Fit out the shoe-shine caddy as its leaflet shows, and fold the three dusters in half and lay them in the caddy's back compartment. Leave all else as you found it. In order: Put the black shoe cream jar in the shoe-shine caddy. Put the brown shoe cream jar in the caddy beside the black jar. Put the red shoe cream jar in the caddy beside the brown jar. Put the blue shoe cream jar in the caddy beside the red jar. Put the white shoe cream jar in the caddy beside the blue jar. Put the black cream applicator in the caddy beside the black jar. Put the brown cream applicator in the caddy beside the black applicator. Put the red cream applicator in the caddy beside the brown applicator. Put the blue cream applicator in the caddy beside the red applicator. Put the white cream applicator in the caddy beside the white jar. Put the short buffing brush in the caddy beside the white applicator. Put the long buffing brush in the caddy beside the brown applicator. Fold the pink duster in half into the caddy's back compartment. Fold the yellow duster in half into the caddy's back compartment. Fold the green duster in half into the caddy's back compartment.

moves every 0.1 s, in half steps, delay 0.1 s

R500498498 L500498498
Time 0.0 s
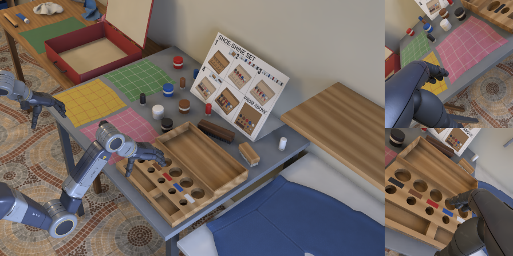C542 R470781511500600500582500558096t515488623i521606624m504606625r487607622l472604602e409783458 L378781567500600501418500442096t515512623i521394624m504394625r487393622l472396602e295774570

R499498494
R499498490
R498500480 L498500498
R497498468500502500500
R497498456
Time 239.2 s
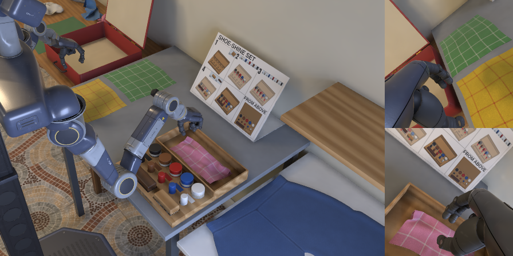C542 R506787566502600502577498564029t515525625i523568626m507569625r490541566l479539559e452780493 L382782663505600498422503438060t515491624i524416625m506416625r490460566l479461559e325775595

R424500546502502502500
R424500546
R424500544
R424498544
R424498544500500502500
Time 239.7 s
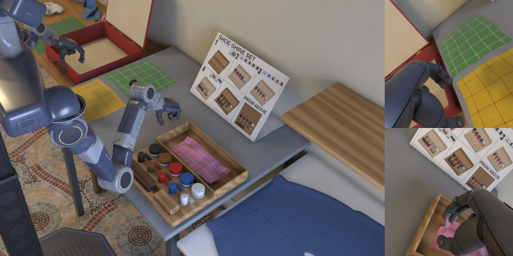C542 R486787579501600503578498563029t515525625i523568626m507569625r490541566l479539559e448781498 L382782663505600498422503438060t515491624i524416625m506416625r490460566l479461559e325775595

R426500544
R426500546502500502500
R424500546
R424500544
R424498544 L500500498
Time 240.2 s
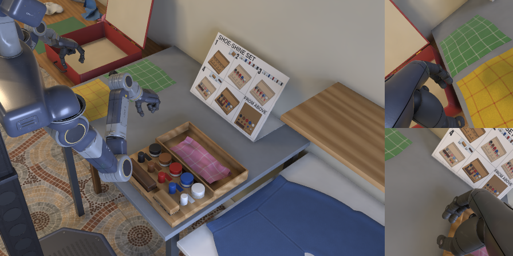C542 R465787593500600503578498563029t515525625i523568626m507569625r490541566l479539559e447779507 L382782663505600498422503438060t515491624i524416625m506416625r490460566l479461559e325775595

R426498544e501482544 L500502498e512506499
R426498544502500502500e499480546 L500508496e520512496
R424500544 L500512496e521514492
R424500544 L500518498e521514490
R424498544 L500522496e525514485
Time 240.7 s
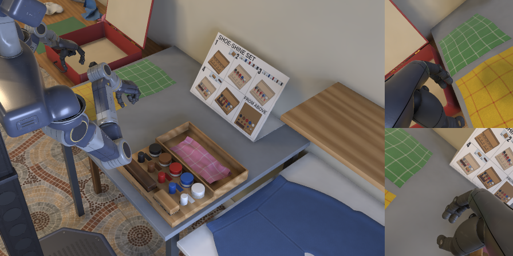C542 R447788604499600504578498563029t515525625i523568626m507569625r490541566l479539559e446775519 L382784663505600497422502438060t515491624i524416625m506416625r490460566l479461559e328777594

R424498544 L498528496e530516483
R424498544502500502500 L500532498e536518480
R426500544 L500536498e540518478
R428502542 L500540496e540518476
R437516535 L500544496e540516476
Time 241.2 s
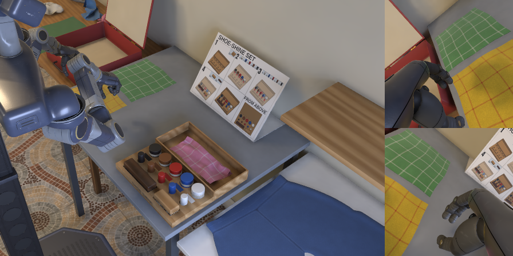C542 R424788618499600504578498562029t515525625i523568626m507569625r490541566l479539559e439768533 L382794663505600497422502438060t515491624i524416625m506416625r490460566l479461559e337782588

R449532528 L498542496e538512478
R465548516 L500538496e532510481
R480560504 L500534496e529508485
R488562499 L500530496e521504488
R492554499 L500524496e515502490
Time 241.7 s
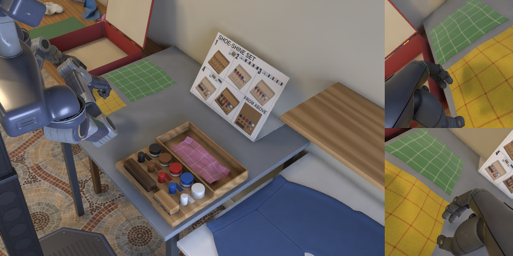C542 R414800624499600504578498562029t515525625i523568626m507569625r490541566l479539559e432766538 L382805663505600497422502438060t515491624i524416625m506416625r490460566l479461559e347786582

R494544497 L498518498500500500500e513502495
R494534497 L500514498e510502497
R496520498 L500510498e508500497
R498512498 L500506496e506500499
Le504500500
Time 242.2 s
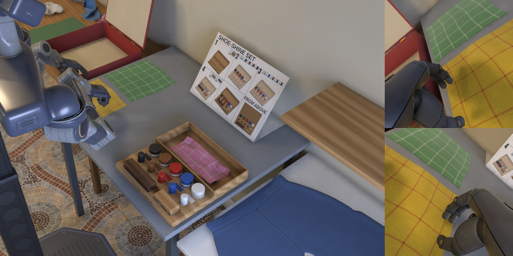C542 R412810624499600505578498563029t515525625i523568626m507569625r490541566l479539559e430767536 L382810663505600497422502438060t515491624i524416625m506416625r490460566l479461559e350786580

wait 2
L500498498
Rt500497500i500504500m500503500
R500500496t500488500i500512500m500512500 L500500498
R500502496t500485500i500516500m500515500
R500504496502502500500 L502504496
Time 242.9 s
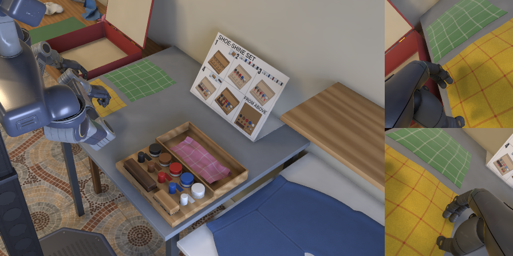C542 R412810624499600505578498563036t515521625i523573626m507573625r490541566l479539559e430768536 L382810663505600497422502438060t515491624i524416625m506416625r490460566l479461559e351786579

R500506496 L502506496
R500508496 L502508496
R500508496 L502508496
R500510496 L502510496
R500510496 L502510496
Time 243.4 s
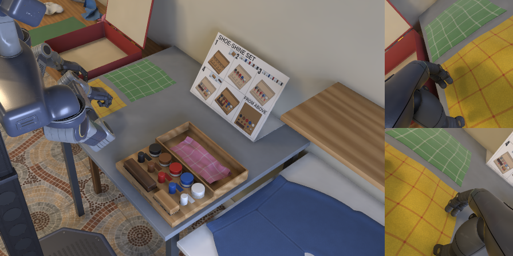C542 R412812624499600505579498562060t515509625i523585626m507584625r490541566l479539559e430768535 L382812663505600497422502438060t515491624i524416625m506416625r490460566l479461559e351786578

R502508496 L500508496
R502508496 L500508496
R500508496 L502508496
R500508496 L502508496
R500506496
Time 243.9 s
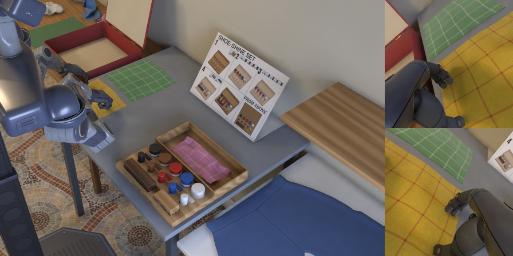C542 R413815624499600505579498562060t515509625i523585626m507584625r490541566l479539559e430769534 L382815662505600497422502438060t515491624i524416625m506416625r490460566l479461559e352787577

L500502498
R500500496
hold
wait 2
R500500498
R500502498 L500502496
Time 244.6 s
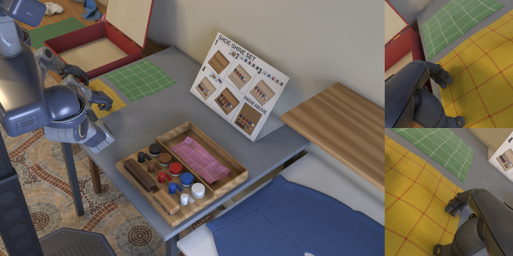C542 R413816623499600505579498562060t515509625i523585626m507584625r490541566l479539559e429769534 L383816662505600497422502438060t515491624i524416625m506416625r490460566l479461559e353787577

R500502498
R500504498 L500502498
Rt501500499
L500502498
R500504496500500500500
R500504496 L500504498t499500500
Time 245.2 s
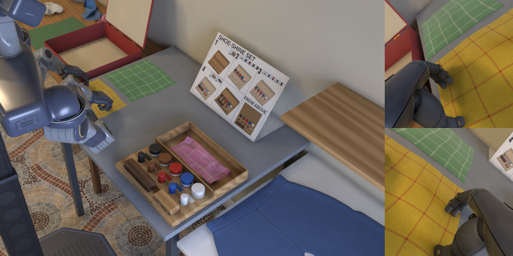C542 R413817623499600505578498562061t514509624i523585626m507584625r490541566l479539559e429769534 L383817662505600497422502438060t516491624i524416625m506416625r490460566l479461559e353787576

R500506498m499500500
hold
Rt501501501 L500504498
Rt502501501m500501501 L500506498500500500500
hold
R500508496
L500504498t499500500
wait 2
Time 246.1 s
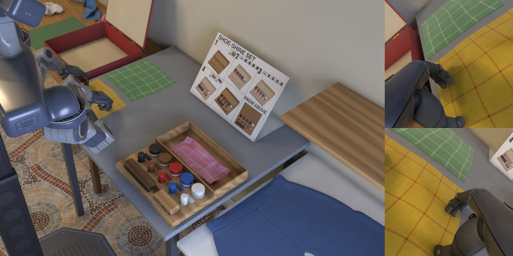C542 R413817624498600506578498562061t514509624i523585626m506584625r490541566l479539559e429769534 L383817662504600497422501438061t515491624i524416625m506416625r490460566l479461559e353787577

Rt501508500i500492500m500492500 Lt499491500i500509500m500508500
R500506496t501512500i500489500m500488500 Lt500488500i500512500m500512500
Ri500489500m500488500 Li500512500m500512500
Rt501498500i500487500m500503500 L500506498t500501500i500512500m500512500
Rt501503499i500498499m500499499 Lt500498499i500499500m500501499
R502508498t501508499i500498499m500496499r500500498l500500499 Lt500492499i500501500m500502499r500500499l500500499
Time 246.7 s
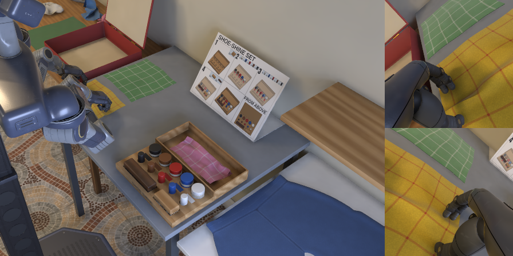C542 R412816623498600506578498562046t514513625i524569626m506577626r490541566l479539559e429769534 L383817662505600497422502438044t516489625i524431625m507429626r490460566l479461559e353787577

Rt501513499i500499499m500492499r500500497l500500497 Lt500486499i499502499m500504498r500500497l500500497
Rl501500497
Ri500497500m500495499r500500497 L502504498t500486499r500500497
Rt501512499i500497500m500496500r500500497l501501498 Lt500488499i500503500m500502500r500500497l501499498
R502500500500500500500i500497500m500497500l500500498 L502500500500500500500t499500500i501500501m500500502r500500503l500500503
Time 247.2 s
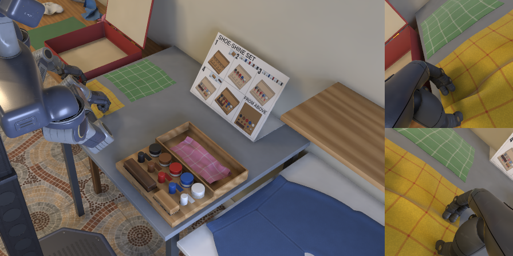C542 R412817623498600505578498562037t514516624i524567625m506570624r490541562l479539556e429769534 L382817662504600497422501438035t516482624i523433624m506433624r490460562l479461556e353787577

Rt502512499i500497500m500497500r500500497l500500498 Li501501501m500502502
Rt501509498i500496499m500496499l500500498 Lt500499500i500499500m500499500
Ri500496499m500496499r500501497l500501498 Lt500492499i500502499m500501499r499500500l501500500
Rt500506499i499496499m500496499l500501498 Lt500487498i499504499m500502499r500500497l501500497
hold
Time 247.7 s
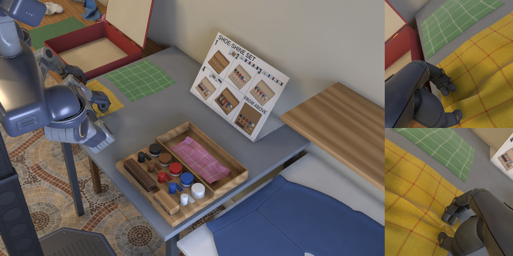C542 R412817623498600505578499562020t516529623i524563624m506564624r490541559l479540553e429769534 L383817662504600496422501438032t515480624i523434625m506434624r490460566l479461559e353787577

Ri500498500r499501498l500501499 Lt500493499r500500497
Rt500503500i500498500m500498500l500501499 Lt499501502i501498501m500499501r500500503l500500503
Ri500498500 Lt499502502
Rt500503500i500497500m500497500r500501499 Lt500502501i501499501m500500501l500500502
Lt500496499i500504499m500504499r500499498l500500498
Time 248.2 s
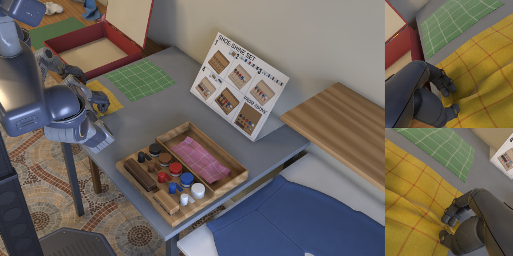C542 R412817623498600505578498562012t516533622i523559624m506561623r490542556l478541551e429769534 L383817662504600496422501438019t515470624i524436625m506436625r490460566l479461559e353787577

Rt500499501m500499501r500501500 Lt500494499i499505499m500505499r500500497
Ri500499501r500500501l500500501 Lt500496499m500504499r500500497l501500497
Rt500497501r500499502l501499502 Lt500499500i500501500m500501500r500500497l501499498
Rr500499503l501499503 Lt500502501m500500501r500500497l500500498
Rr500499504l501499503 Lt500503501r500499498l500499498
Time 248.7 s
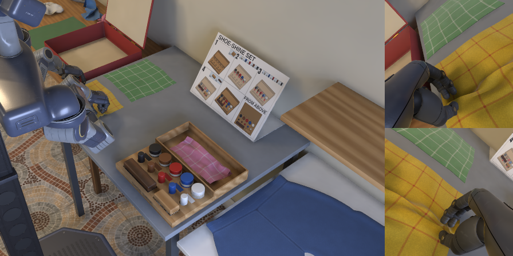C542 R412816623498600505578498562012t515532623i523557625m506560624r490542557l478541552e429769534 L382817662504600496422501438011t515466623i523440624m506440624r490460562l479460556e353787577

Rr500499504l500499503 Li500500501l500499500
Rt500499500l500499503 Lr500499501l500500501
Rm500500501r500500503 Lr500500502l500501502
Rr500500502 Lr500500502l500501502
Rr500500502l501500501 Lr500500502
Ll500500501
Rt500499501l500500501 Lr500500502l500500501
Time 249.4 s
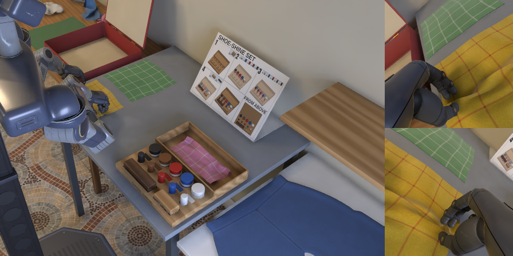C542 R412816623498600505578498562013t515531624i523557625m506559625r490541564l479539557e429769534 L382817662504600496422501438013t515468624i523440625m506440625r491459563l478461557e353787577

R500502498 L500500498
R500504498r500500501l500500501 L500504498
Rt500501500m500499500
R498506496 L500506498l501500501
L500506498t500502501
hold
hold
R500508498
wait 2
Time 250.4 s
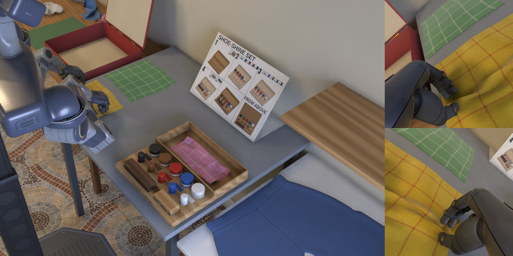C542 R412817624498600506578498562013t515530624i523557625m506559625r490541565l479539559e429769534 L382817662504600497422501438012t515467624i523440625m506441624r491459565l479461559e353787577

hold
R498506496t500503499i500498500m500499500 Lt500499500i500502500m500501500
Rt501509498i500496499m500496499r500500499l500500499 L500504498t500493498i500504499m500504499r499500499l500500499
Rt501515496i499493498m499493498r500500497l500500497 Lt501487496i499507498m499507498r499500497l500500497
Rt502516495i499492497m499491497l501500497 Lt501483494i499509497m499508497
Rt501512496m499492497r500500497 Lr500500497
Rt501511496i499493498r500500497l501501498 Lr500500497l501499498
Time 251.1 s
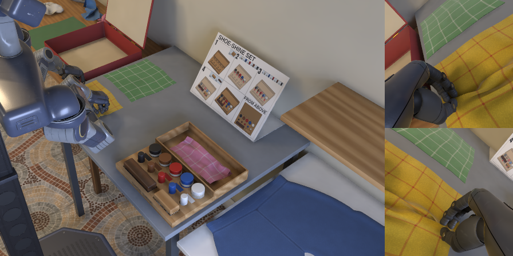C542 R412817624498600506578498562001t516539622i523553624m506556624r490541562l479539556e429769534 L382817662504600496422501438000t516459622i523447624m506447623r490459562l479461556e353787577

Rt501512496m500493497l500501498 Lt501491497m500503499l501499498
R498506496r500500497l500500498 Lt501491497i499504498m500504499r500499497l500499498
Ri498492497m500492497l500500498 L500504498t501491497i499505498l500500498
R498506496t501513495r500501497l500501498 Lt501491497r500499497l500500498
Li499505499m500503499l500499498
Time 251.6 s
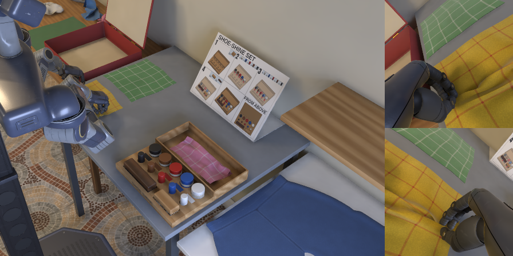C542 R412817624498600506578498562000t516539623i524553625m506555624r490541559l479540553e429769534 L383817662504600497422501438000t516455620i523448623m506449622r490459559l479459553e353787577

Rl500501499 Lr500499498
R498506496m499492497r499501499l500501499 Lt501493498m500503499l500499499
Ri498492497 Li499506498m500504499r500499499
Rr500501499 Lt501492497
L500502496
Lt501491497i498507498m500504498
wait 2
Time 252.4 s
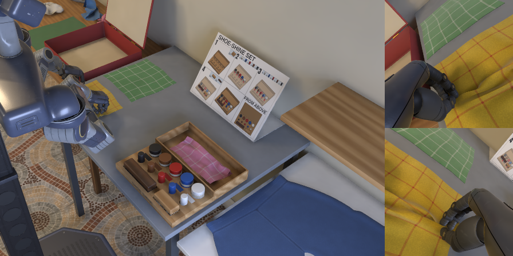C542 R412817624498600506578498562000t515539623i523552625m506554624r490543556l478542551e429769534 L383817662504600497422501438000t515454621i523448625m506450623r490457556l478458551e353787576

R498504496i499492497 L498502498t501490496i498507497m499505498
R498502496 L500500498i498508497
R498498496 L500496498
R498494496t501514495i498492497 L500490498
R500488496 L500484498
R500482498m500493497 L500480498
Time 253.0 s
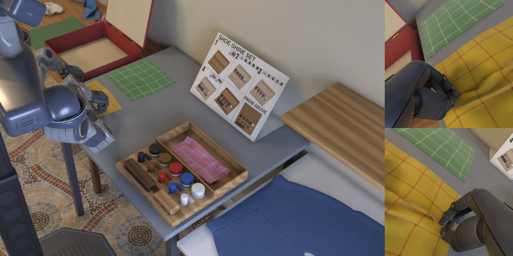C542 R412816624498600505578498562000t515539623i524552625m506553624r490543556l478542551e429769534 L383816662504600496422501438000t516453621i523448625m505452623r490457556l478458551e353787577

R502478498t502513495i498492497 L500478498
R502474498 L502476498
R502478498 L502480498
Rt501514495m499493497
L500496498
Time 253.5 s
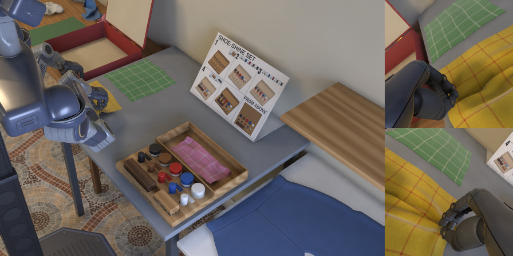C542 R412811624498600505578498562000t516540623i524550625m507551624r490543556l478542551e430769534 L383811662504600497422501438000t516453621i523448625m505452623r490457556l478458551e352786579

hold
Ri497492497 Lt501496499i499506498m500502500r499499498l500499499
Lt500505502i500501500m500497502l500499498
Lr500500501l501500501
Rt502515495 Lt499504501m500498501r500501503l501502503
Lr500501502l500501501
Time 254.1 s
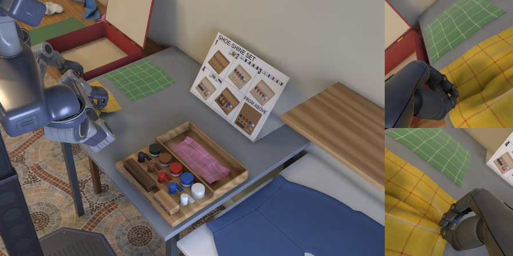C542 R413811624498600505578498562000t515540623i523550625m507551624r490543556l478542551e430769535 L383811662504600496422501438000t516456622i524447626m505450624r490457555l478458551e351786579

Rm499493496 Lt499507501i500497500m500494501r500501502l500500501
Rt502515494i498491496m499492496 Lt499519502i501487501m501482502r500500502l500501502
Lt499527501i501476501m501473501r500502507l501501505
Lt500524501i500481500m500480500r500501504
Lt500514500i499484499m500486499
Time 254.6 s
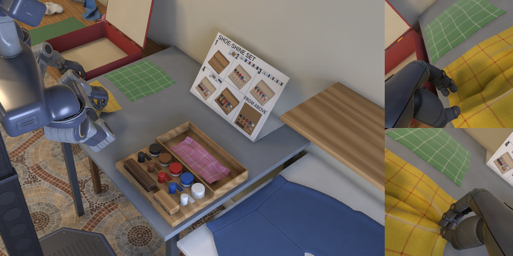C542 R413811624498600505578498562000t516540623i524550625m507551625r490543556l478542551e430769535 L383811662504600496422501438033t515478624i525431627m506429626r490459561l478460555e351786579

Lr500500502l500500502
hold
Lr500500502l500500502
Lr500500502
Ll500501501
hold
Ll501501501
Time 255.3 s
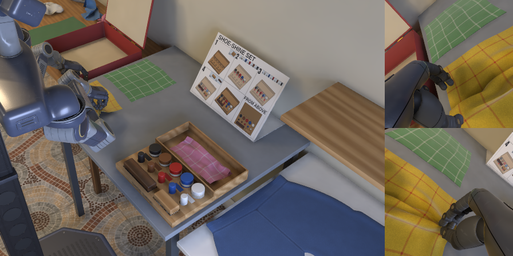C542 R413811624498600505578498562000t516540623i524550625m507551625r490543556l478542551e430769535 L383811662504600496422501438053t515487624i524420626m506419625r490459565l478460559e351786579

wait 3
L500500496
L501500494502500500500
L501500492
L501502492502498500500
L501504494
L501506494502500500500
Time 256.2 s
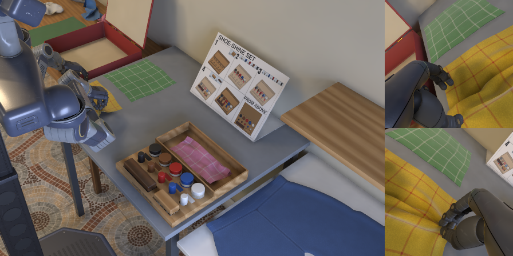C542 R413811624498600505578498562000t516540623i524550625m507551625r490543556l478542551e430769535 L383811662504600498422502437053t515487624i524420626m506419625r490459566l479461560e353787577

L500506496
L500506496
L500508496
L500508498
L500508498
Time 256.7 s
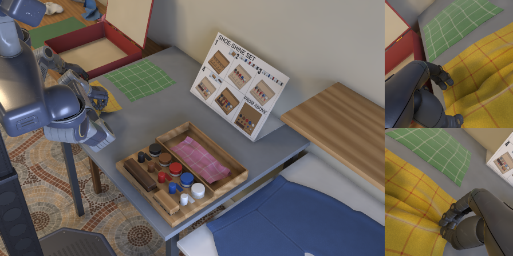C542 R412811624498600505578498562000t516540623i524550625m507551625r490543556l478542551e430769535 L384813661505600498422503438053t515487624i524420625m506419625r490459566l479461560e354787575

L500506496
L500506496
L500504498
L500502498
hold
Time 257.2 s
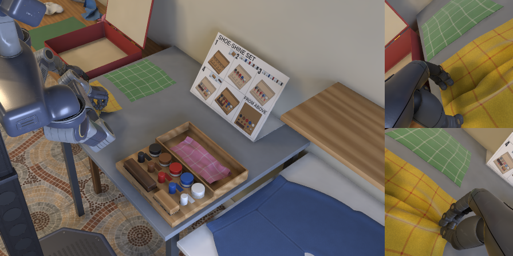C542 R413811624498600505578498562000t516540623i524550625m507551625r490543556l478542551e430769535 L384816661505600498422502437053t515487624i524420625m506419625r490459566l479461560e354787575

hold
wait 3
L500502498
L500504498
L500506498
L500506496
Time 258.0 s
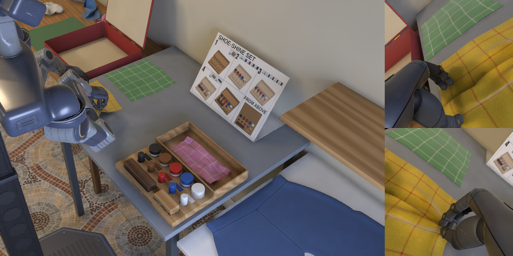C542 R413811624498600505578498562000t516540623i524550625m507551625r490543556l478542551e430769535 L384816661505600498422502438053t515487624i524420626m506419625r490459566l479461560e354787574

hold
L500506498500500498500
Lt501500500
hold
R500498498
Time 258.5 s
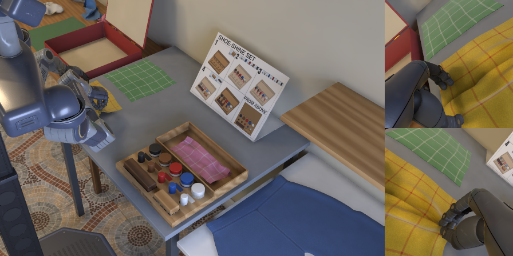C542 R412811624498600505578498562000t516540623i524550625m507551625r490543556l478542551e430768535 L384817661505600498422502437053t515487624i524420625m506419625r490459566l479461560e354787575

hold
Lt500499501
hold
hold
Lt500499500
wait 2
Lt500495500i500505500m500505500
hold
Li500505500m500505500
Lt500495500i500505500m500505500
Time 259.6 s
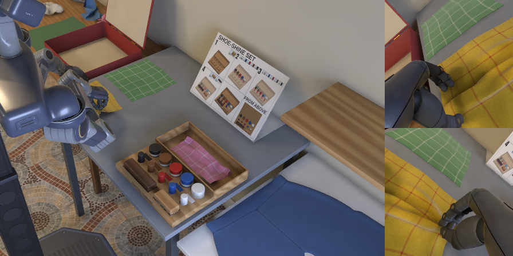C542 R412811623498600505578498562000t516540623i524550625m507551625r490543556l478542551e430768535 L383816661504600498422502437048t515487625i524423626m506423625r490459566l479461560e354787575

L502504496i500505500m500505500
Lt500495500i500505500m500505500
Lt500495500i500506500m500505500
Lt500494500i500506500m500505500
Lt500493500i500506500m500505500
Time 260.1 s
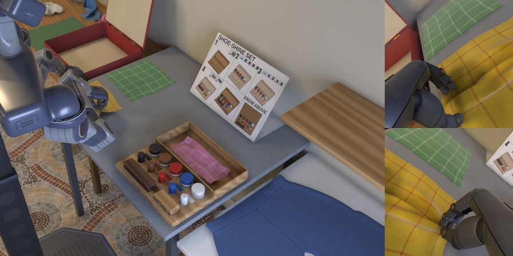C542 R412811624498600505578498562000t516540623i524550625m507551625r490543556l478542551e430768535 L383816661504600498422502437039t515486625i524432626m506431625r490459566l479461560e354787575

Li500506500m500505500
Lt500498500i500506500m500505500
Li500506500m500505500
Li500506500m500505500
Li500506500m500505500
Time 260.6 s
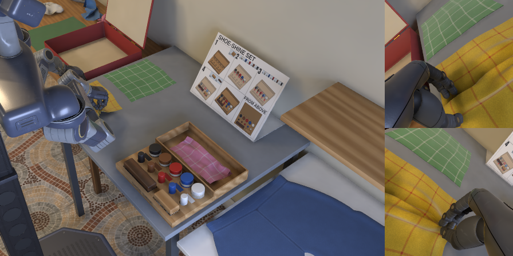C542 R413811623498600505578498562000t516540623i524550625m507551625r490543556l478542551e430768535 L383816661505600498422502437031t515486625i524441626m506439625r490459566l479461560e354787575

Li500506500m500505500
Li500506500m500505500
Li500507499m500505500
Li500506498m500505499
Lm500505500
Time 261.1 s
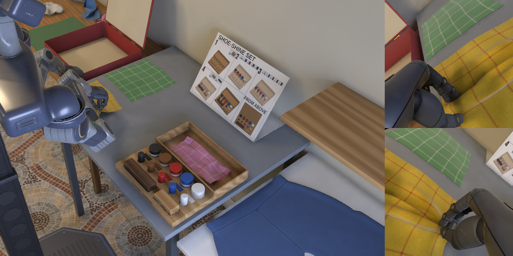C542 R413811623498600505578498562000t516540623i524550625m507551625r490543556l478542551e430768535 L383816661505600498422502437022t515486625i524450626m506447626r490459566l479461560e354787575

Lm500505500
Lm500504500
L502506498t501485498i499500500m500502498
Lt502476496i498505498m500505496r500500497l500500498
Lt502469493i497508497m499507495
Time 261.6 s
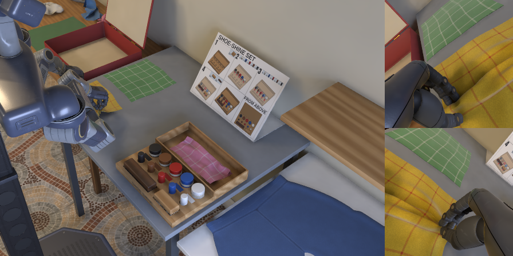C542 R412811623498600505578498562000t516540623i524550625m507551625r490543556l478542551e430768535 L383816661504600498422502437016t515484625i523453624m506453624r490459566l479461560e354787575

L502504498t502474494i497508497m499507497r500500497l501500497
Lt501482495i497507497m499506498r500500497l501499497
Lt501482495m500507498
L502504498t501481494r500500497l500500498
Li499508496r500500497l500500498
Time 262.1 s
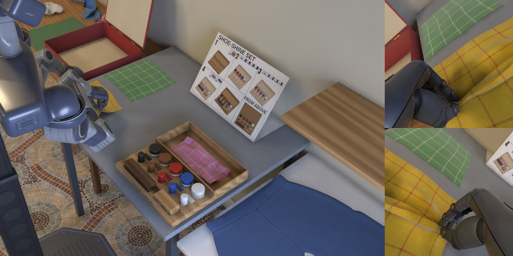C542 R413811624498600505578498562000t516540623i524550625m507551625r490543556l478542551e430768535 L384817661505600498422503437000t516470624i521456624m504458623r490460561l479460555e354787574

Lt501480494m500506496l500500498
Lr500499497l500499498
L502506496i496506497l500499498
Lt501479493
Li496507497r500499499l500499499
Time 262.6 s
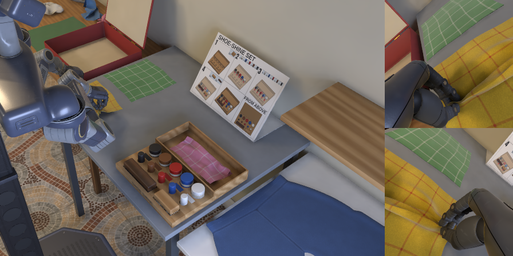C542 R412811623498600505578498562000t516540623i524550625m507551625r490543556l478542551e430768535 L383817661505600499422503437000t516469624i523455624m506457624r490459557l478459552e354787574

Li497508496l500499499
Lr500499499
L502504498r499499499
Li499509496
hold
Lr500499500
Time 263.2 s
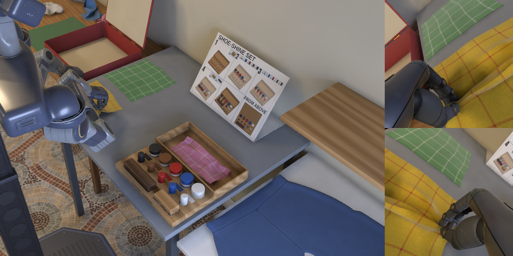C542 R412811623498600505578498562000t516540623i524550625m507551625r490543556l478542551e430768535 L384817661505600498422503437000t516469624i522455624m506457623r490457556l478458551e354787574

L502506496
hold
hold
L502504496
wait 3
R500498498
R500496498 L502502496
R500494498 L502498496
R500492498 L502494498
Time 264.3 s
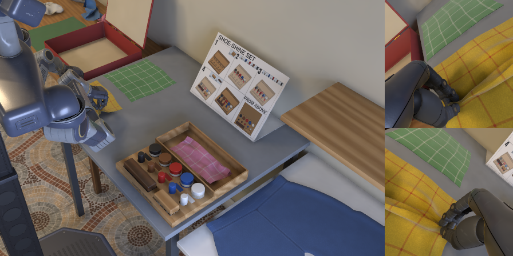C542 R412810624498600505578498562000t516540623i524550625m507551625r490543556l478542551e430768535 L384817661505600498422503437000t516469624i523455624m506457623r490457556l478458551e354787574

R500488496 L502488498
R500486496 L500484498
R500484498 L500480498
R500482498 L500476498
R500480498 L500474498
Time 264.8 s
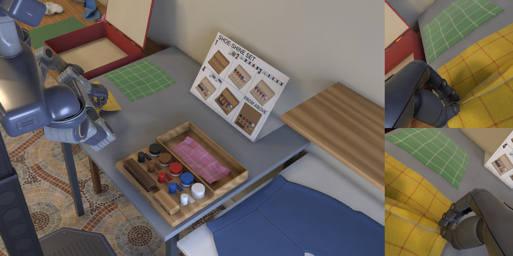C542 R413808624498600505578498562000t516540623i524550625m507551625r490543556l478542551e430768535 L384814661505600498422503437000t516469624i523455624m506457623r490457556l478458551e354787575

R502478498 L500472498
R502474498 L502468498
R502472498 L502466498
R502470498 L502464500
R504468500 L502464500
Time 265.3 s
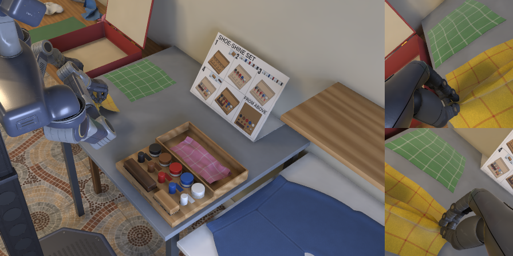C542 R413801624498600505578498562000t516540623i524550625m507551625r490543556l478542551e431767536 L384805661505600498422503437000t516469624i523455624m506457623r490457556l478458551e352786578

R504468500 L504466500
R506470499 L506466499
R506468499 L506464499
R506468499 L506464501
R506468499 L508466501
